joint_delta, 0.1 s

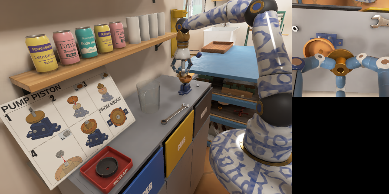R joints 59 35 55 84 -30 75 -69, 517 -198 134, 1 -1 -100, 39 92 0, 22, tips 0 -18 131, 17 9 131, -17 10 131. Torso joints 510. Base. Camera 62 588 485, 61 -64 -48, -75 -66 -8

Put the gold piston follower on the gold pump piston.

R501503496477499517486485t500517488i477487480m522486480 B500500500
